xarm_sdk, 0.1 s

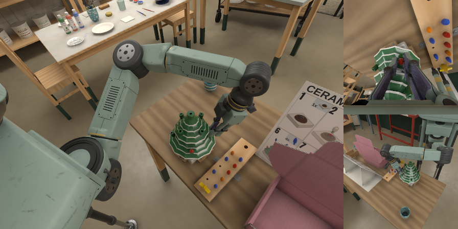R 569 -217 103, -16 30 -94, -75 -65 -8, 16. Base. Camera 217 -320 650, 49 40 -78, 51 -85 -11
arm.set_servo_cartesian([568.7, -217.4, 103.0, -175.0, 19.5, -47.2])
arm.set_gripper_position(111)
base.move(0.0, 0.0, 0.0)

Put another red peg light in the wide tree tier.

arm.set_servo_cartesian([568.7, -217.4, 105.0, -175.0, 19.5, -47.2])
base.move(-0.1, 0.0, 0.0)
